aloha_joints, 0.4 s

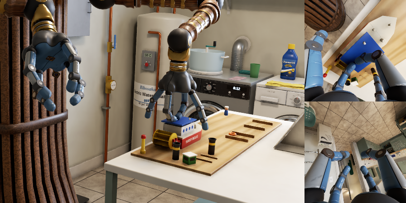R joints 97 92 -100 142 34 -75 63, 566 -543 278, 63 -39 -67, 74 3 68, 56, tips 0 -38 179, 38 0 179, 0 38 179, -38 0 179. L joints 31 91 -110 116 81 -72 -5, 558 60 97, 1 2 -100, 2 100 2, 5, tips 0 12 164, 115 0 177, 0 -12 164, -116 0 177. Torso joints 405. Base. Camera 1259 -1305 498, -49 84 -22, 86 52 6
[0.550, 1.594, -1.923, 2.028, 1.418, -1.265, -0.091, 0.02, 0.000, 0.012, 0.164, 0.115, 0.000, 0.177, 0.000, -0.012, 0.164, -0.116, 0.000, 0.177, 1.695, 1.607, -1.750, 2.475, 0.600, -1.307, 1.094, 0.29, 0.000, -0.038, 0.179, 0.038, 0.000, 0.179, 0.000, 0.038, 0.179, -0.038, 0.000, 0.179, 0.405, 0.000, 0.000, 0.000]

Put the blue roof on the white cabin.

[0.547, 1.585, -1.931, 2.023, 1.407, -1.261, -0.090, 0.01, 0.000, 0.013, 0.164, 0.116, 0.000, 0.177, 0.000, -0.013, 0.164, -0.116, 0.000, 0.177, 1.695, 1.607, -1.750, 2.475, 0.599, -1.307, 1.094, 0.29, 0.000, -0.038, 0.179, 0.038, 0.000, 0.179, 0.000, 0.038, 0.179, -0.037, 0.000, 0.179, 0.405, 0.000, 0.000, 0.000]
